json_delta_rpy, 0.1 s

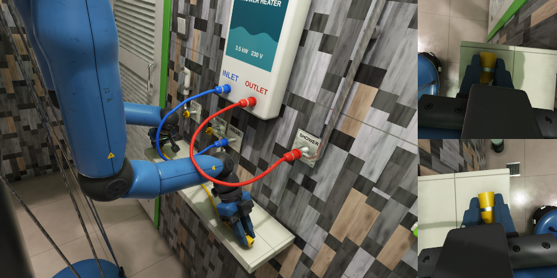R 442 -317 35, 16 -55 -82, -98 -15 -10, 23. L 440 233 40, 13 56 -82, 99 -8 10, 23. Base. Camera -14 -624 627, 57 67 -49, 80 -58 13

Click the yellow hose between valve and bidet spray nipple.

{"right": {"position": {"x": -10.7, "y": 8.3, "z": -0.6}, "rotation": {"roll": 0.3, "pitch": -0.4, "yaw": 4.2}, "grip": 0.00}, "left": {"position": {"x": -5.2, "y": 0.7, "z": 3.4}, "rotation": {"roll": 0.0, "pitch": -0.5, "yaw": -2.9}, "grip": 0.00}}
